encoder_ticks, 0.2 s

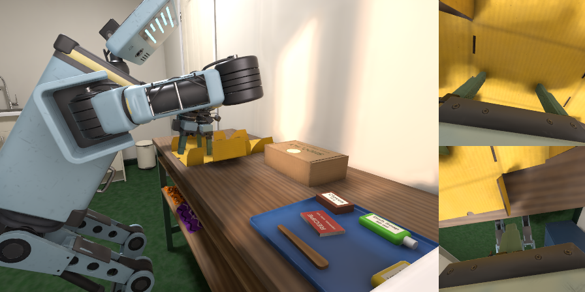R joints 137 31 -97 130 111 -76 94, 316 -74 69, -22 10 -97, 1 -99 -10, 0. L joints 126 25 -95 108 90 -88 83, 465 72 18, 1 3 -100, 1 -100 -3, 106. Torso joints 306. Base. Camera 111 -840 297, 41 87 -26, 90 -43 -3
3604,2406,945,3531,3309,1186,3119,0,3476,2333,972,3274,3071,1052,2993,106,306,0,0,2048

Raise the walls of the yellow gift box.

3580,2409,924,3530,3273,1197,3111,0,3465,2330,965,3267,3059,1060,2989,106,306,0,0,2048
